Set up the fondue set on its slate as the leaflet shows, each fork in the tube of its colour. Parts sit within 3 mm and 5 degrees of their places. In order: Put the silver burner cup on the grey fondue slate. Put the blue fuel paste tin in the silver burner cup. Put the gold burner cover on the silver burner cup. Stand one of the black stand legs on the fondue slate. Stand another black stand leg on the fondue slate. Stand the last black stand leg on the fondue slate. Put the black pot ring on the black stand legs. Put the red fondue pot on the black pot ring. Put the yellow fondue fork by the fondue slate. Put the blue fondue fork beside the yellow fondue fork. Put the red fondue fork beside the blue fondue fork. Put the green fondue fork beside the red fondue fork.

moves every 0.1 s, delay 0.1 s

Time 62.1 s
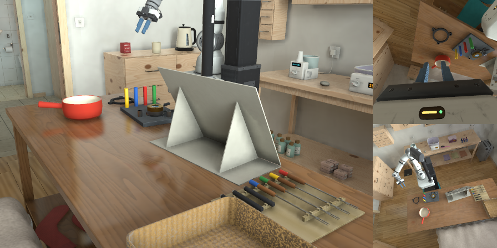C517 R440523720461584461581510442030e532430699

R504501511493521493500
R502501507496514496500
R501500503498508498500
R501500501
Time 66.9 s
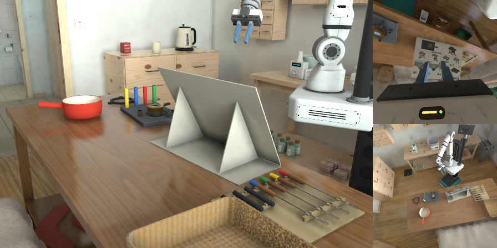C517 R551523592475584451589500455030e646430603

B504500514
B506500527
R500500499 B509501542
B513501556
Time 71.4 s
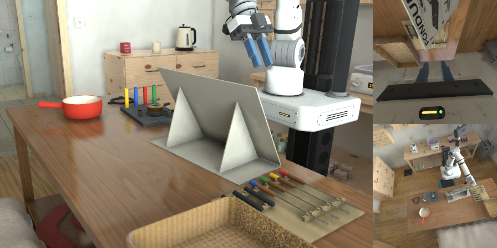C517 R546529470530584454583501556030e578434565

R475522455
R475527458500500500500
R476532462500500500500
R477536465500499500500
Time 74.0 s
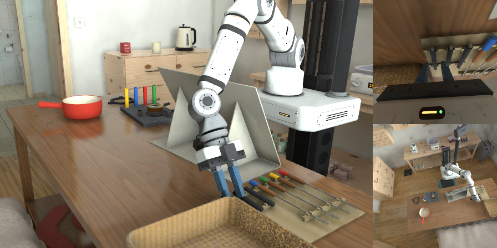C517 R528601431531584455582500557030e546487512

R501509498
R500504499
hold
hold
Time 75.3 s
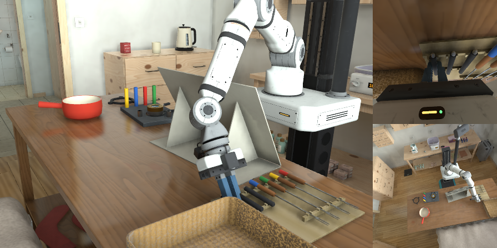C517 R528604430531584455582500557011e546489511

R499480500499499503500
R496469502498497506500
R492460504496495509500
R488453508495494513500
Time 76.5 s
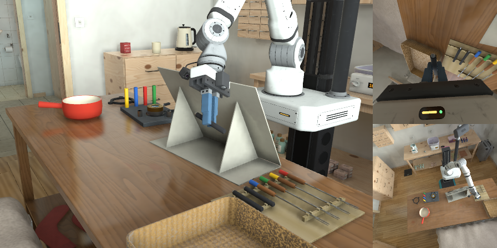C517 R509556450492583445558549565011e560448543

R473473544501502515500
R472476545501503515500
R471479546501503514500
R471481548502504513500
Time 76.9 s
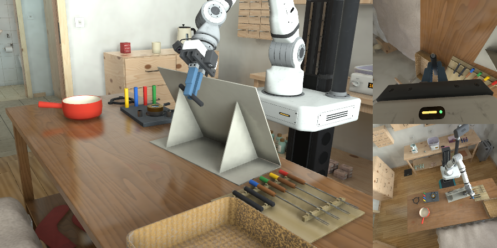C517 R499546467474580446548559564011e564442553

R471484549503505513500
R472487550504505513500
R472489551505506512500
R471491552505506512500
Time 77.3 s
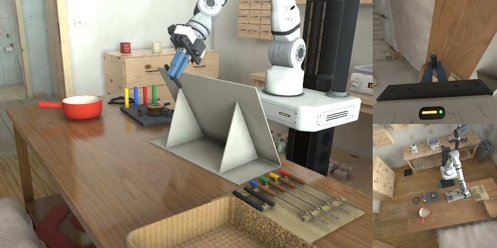C517 R486537490454575452539566565011e569436567

R472494553506506512500
R472497554506507511500
R472499554506507510500
R472501555508507510500
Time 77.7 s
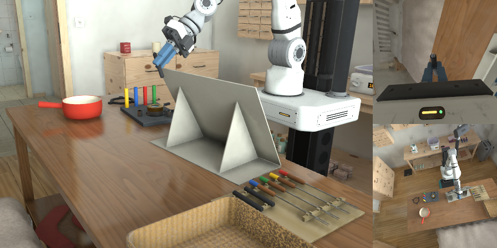C517 R474534513438569463534566567011e571434574

R473503555509506510500
R474505555509506509500
R475507555510507508500
R475509555511506507500
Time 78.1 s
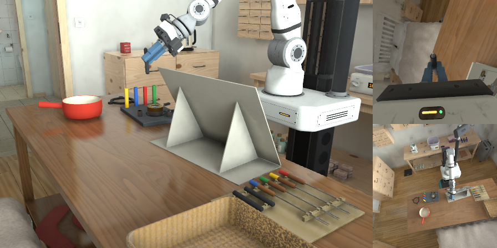C517 R463535536426563477531562572011e568434577

R477512555512506507500
R478515555512505506500
R480518554513505505500
R482521553514504504500
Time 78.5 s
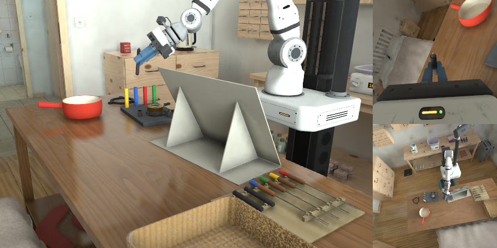C517 R454540559419559493530551580011e560437579

R484524552515503503500
R486528550515502502500
R489532548516501501500
R493535546516500500500
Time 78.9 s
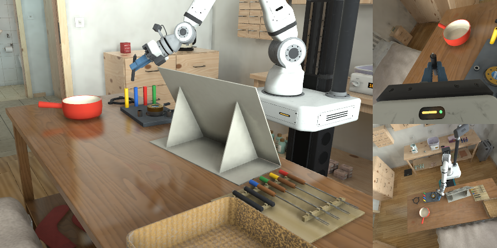C517 R448551581417555508531534589011e547442583

R497538543516499499500
R500541538516498497500
R503543533515497496500
R505540525512497497500
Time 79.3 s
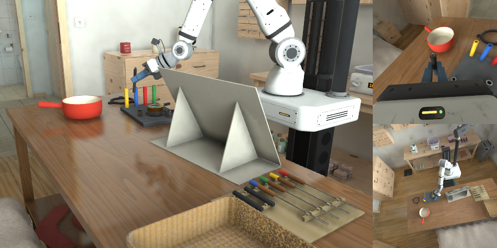C517 R447567598418554518529511595011e532452588

R505533516508498498500
R504524509505499498500
R502514503
R500506501
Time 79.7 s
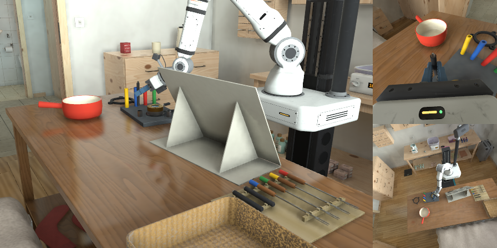C517 R449580605419555522526500597011e524459590

R500502500
hold
hold
hold
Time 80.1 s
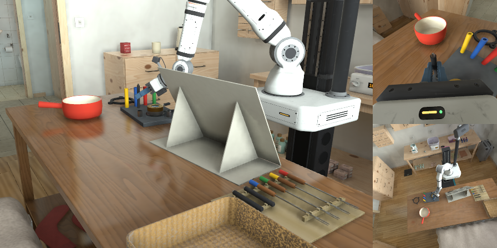C517 R449581605419555522526500597011e524460590

R501501501
R502503502
R503505502
R502506501
R501507501501500499500
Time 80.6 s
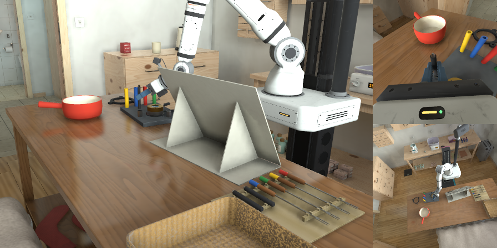C517 R450583605419555522526500597011e523461591

R501507501
R501508500
R500509500
R500511499
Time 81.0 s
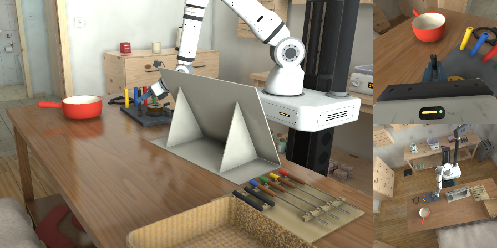C517 R450586606420555522526499597011e520463591

R500511500
R501509500
R500507500
hold
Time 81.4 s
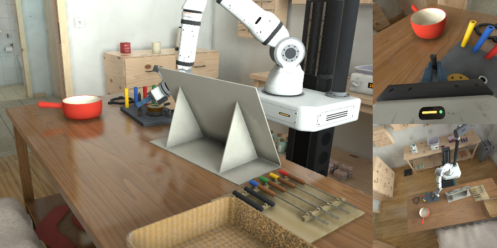C517 R450591606420555522526499597011e517467591

hold
R500501500499500500519
hold
hold
R500501499
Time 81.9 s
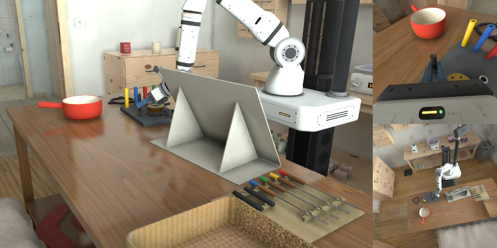C517 R450591606420555522526500597013e517468591

hold
hold
hold
hold
R503498499
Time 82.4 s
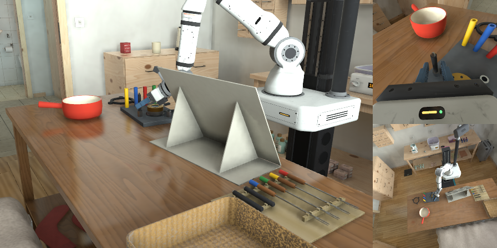C517 R450591605420556522526500597030e517468591

R506494498
R511487496
R515480494500499500500
R515470490501498499500
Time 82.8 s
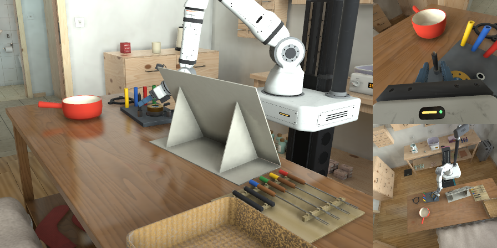C517 R453588604420556522526500597030e519465590

R513461487502498499500
R510455481502496499500
R508452477502494499500
R506453472502492499500
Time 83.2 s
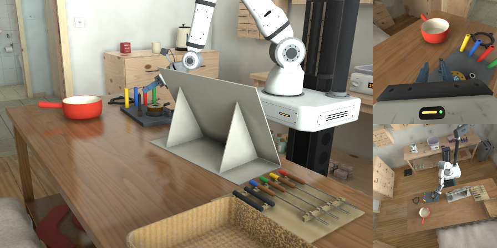C517 R459568596419556518520496598030e539447586

R505456467502491499500
R504460461502489499500
R504463457502486499500
R505467454503485499500
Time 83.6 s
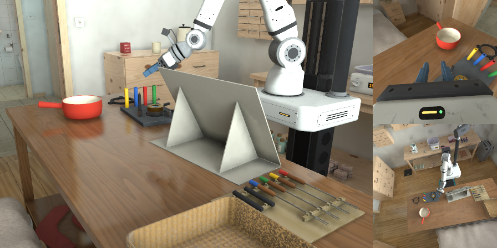C517 R461550580418557507503493600030e558438583

R506471451504484499500
R506475448504482498500
R507479446505481498500
R509483445505481498500
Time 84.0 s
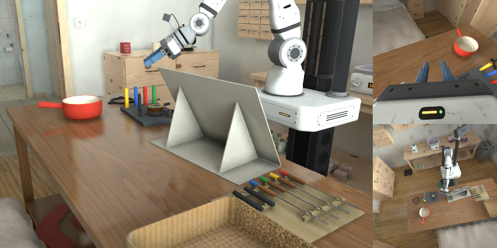C517 R463539558420559490478486597030e569434581

R510487444506481498500
R511491443506480498500
R512493443506480498500
R514497443507480498500
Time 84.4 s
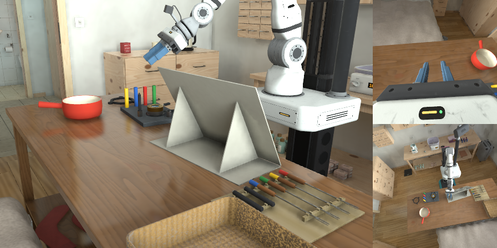C517 R468535534427563473451479585030e572433578

R515499442508480498500
R516502443508480497500
R518505444508480497500
R520507444508480498500
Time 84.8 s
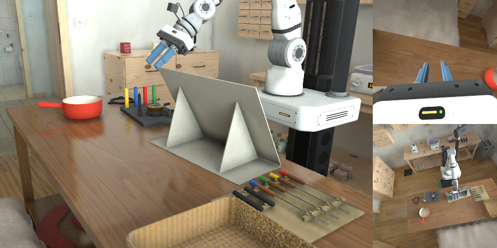C517 R475536510439570462428472564030e570435572

R522509444508480498500
R523512445508480498500
R524514447508480498500
R525517449508480497500
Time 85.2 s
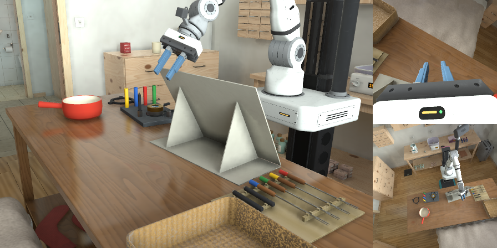C517 R484540487454576455412468536030e566438562

R526519451509481497500
R527522453509481498500
R529524455508481497500
R530527458508481496500
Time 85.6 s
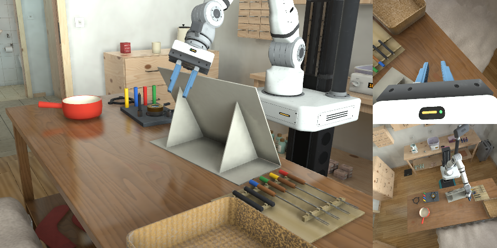C517 R494548470468583455405469509030e563442553

R531529461508482497500
R532531465508482496500
R533533469508482496500
R533536473508483495500
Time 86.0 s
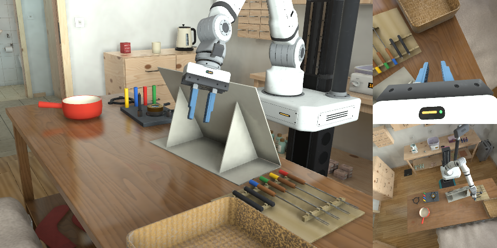C517 R509563452487591460406476476030e559453536

R534538476508484494500
R535540482509485493500
R535541487509486493500
R532539492508489494500
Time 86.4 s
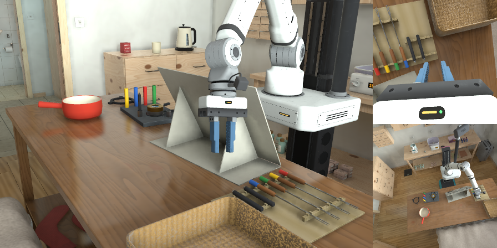C517 R524580443504596472412490453030e558465522

R527534496506491494500
R519524499504493495500
R511514500503496497500
R505506501
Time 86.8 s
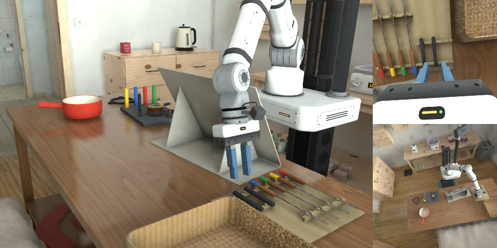C517 R532591442513597480417500444030e557472515

hold
hold
hold
R501503499
R501507498
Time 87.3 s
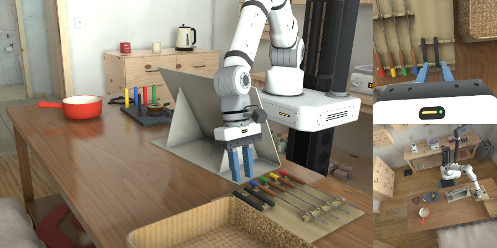C517 R533592442514597480417500444030e557473515

R500513496
R499517495
R500518495
R500518496
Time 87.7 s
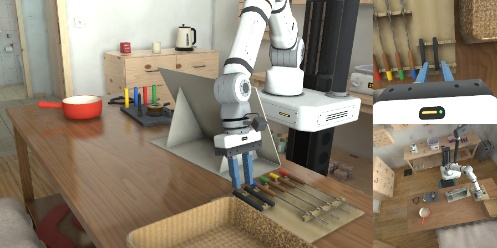C517 R533598440514597480417500444030e556478512

R500515497
R501512498
R501508499
R500506500500499500500
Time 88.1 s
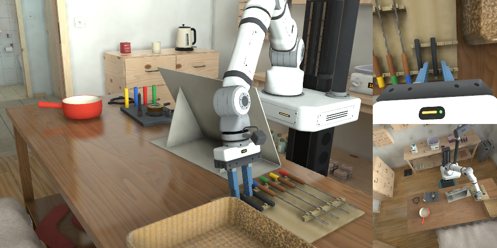C517 R533604439514597480417500444030e556482510

hold
hold
hold
R501500500500500500470
hold
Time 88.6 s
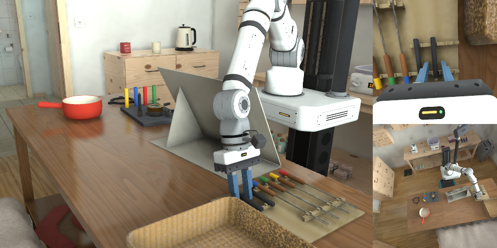C517 R533605439514597480418500443030e555482509

hold
hold
hold
hold
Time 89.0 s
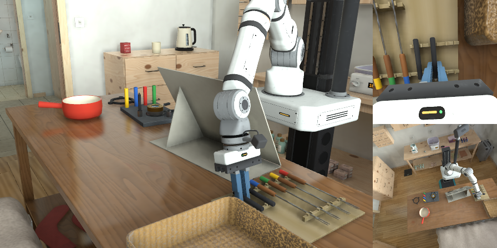C517 R533605439514597480418500443011e555482509

R500498500
R499495500
R498488501500501499500
R497480501499503499500
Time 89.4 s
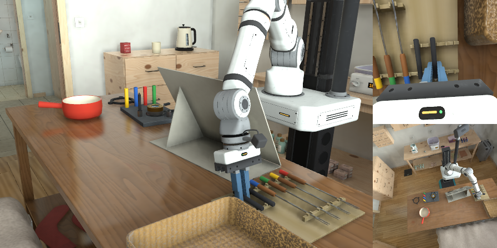C517 R533604439514597481418500443011e555482510

R494470502499506498500
R489461504499511496500
R483455507498516494500
R480452511497520492500
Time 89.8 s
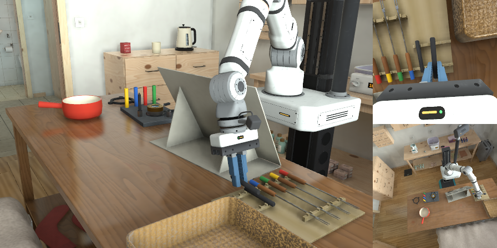C517 R530592440515596478413502451011e555475515

R478451516497523491500
R477452520497525491500
R477455524498527490500
R477458528498528489500
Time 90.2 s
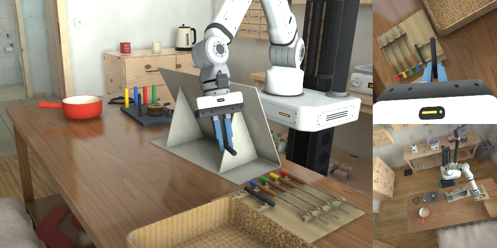C517 R521572447517593468402512483011e554462527

R476461532497528489500
R476464535496529489500
R476467538496529489500
R477470541496530488500
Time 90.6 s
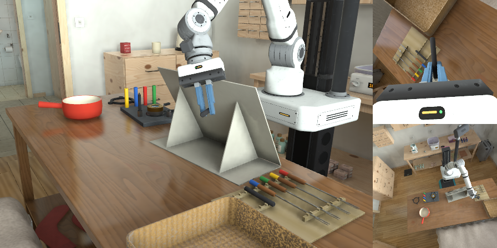C517 R511555460516588456407528524011e554451543

R477473544496530487500
R478476545496529487500
R478479547495529487500
R479481548495529487500
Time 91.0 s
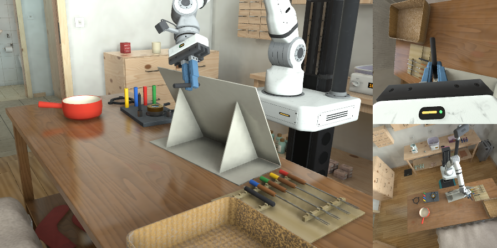C517 R500542481508582444438548561011e558441562

R479483549494529487500
R480486550494529487500
R480489551493528487500
R480491552492528487500
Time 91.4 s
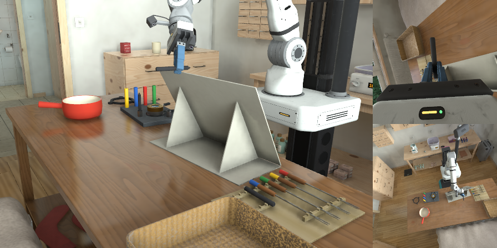C517 R491535503497576435480563575011e563436574

R481493553492528487500
R482494554491527488500
R482497554491526488500
R482499554490526488500
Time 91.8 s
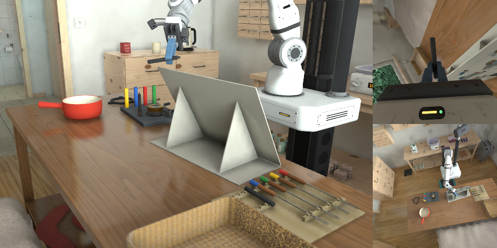C517 R484532526482568429522573565011e566435583

R483501554489527488500
R484503555488526488500
R485505555488525489500
R484507555487526489500
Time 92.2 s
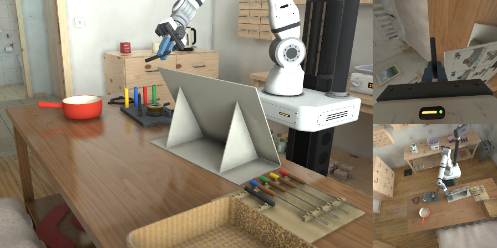C517 R477532550466560428556575536011e566435590

R486509554486526489500
R487511555486525490500
R487513555485524491500
R488516554484525491500
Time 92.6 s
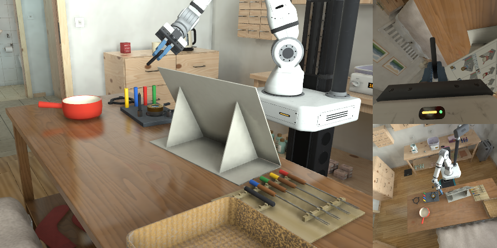C517 R471536573448552433574567495011e561437598

R489519554483525492500
R490521553482524493500
R491524552481524493500
R492526551481524494500
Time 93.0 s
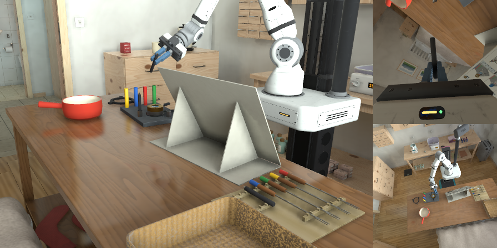C517 R467543594432544441572554457011e554441606

R494529549480524495500
R496533547479524496500
R497536544478524497500
R499538540479522498500
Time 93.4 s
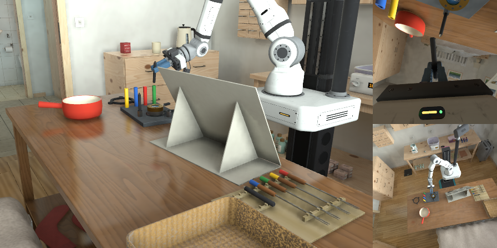C517 R465556615417534456554529421011e544450621

R500537532482519499500
R500534523486514499500
R500527513491509500500
R501518506495504500500
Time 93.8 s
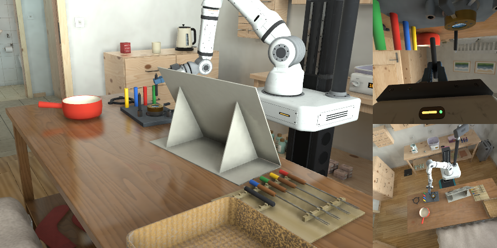C517 R465573630407525474528503404011e532468635

R501510501
hold
hold
hold
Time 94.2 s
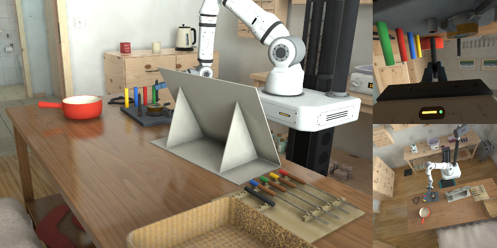C517 R465576631406525475526500403011e531470637

R500500500
R499501499
R499502498
R499503498
R500505499
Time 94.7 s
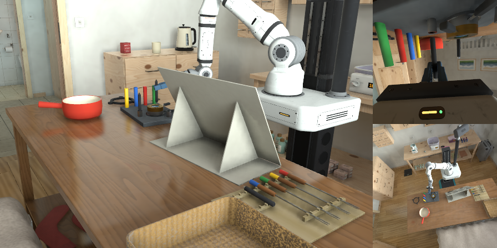C517 R464577631406525475526500403011e531470636

R500506499
R500506499
R500505500
R500505500
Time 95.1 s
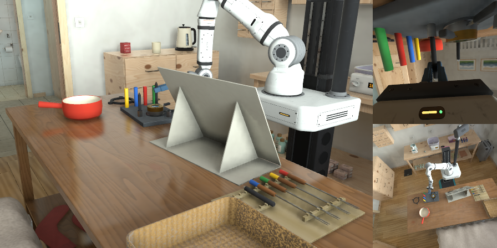C517 R464580630406524475526500403011e529473637

hold
R500501500
hold
hold
R500506500
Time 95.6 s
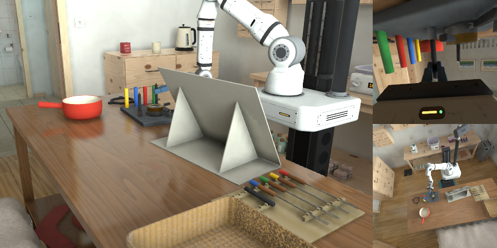C517 R464581630406525475526500403011e528474638

R500511500
R500512500
R500509500
R500505500
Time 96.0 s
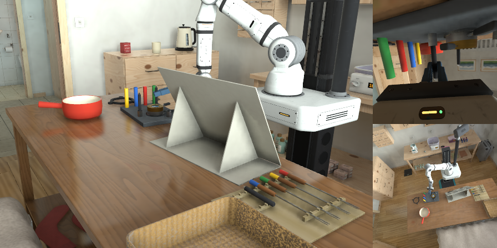C517 R464585630406525475526500403011e526478639

hold
hold
R500501500501500500519
hold
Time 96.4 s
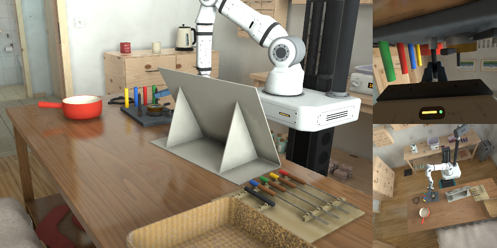C517 R464586630406524475526500403011e526479639

hold
R500500500
hold
hold
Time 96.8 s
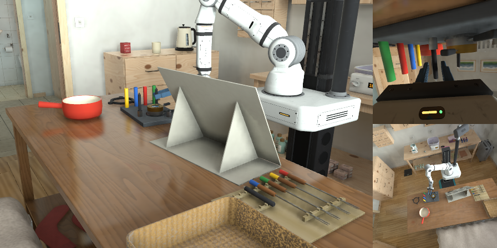C517 R464586630406524475526501403030e526479639

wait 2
R503498501
R506494502
R511487502502499500500
R516480501506497499500
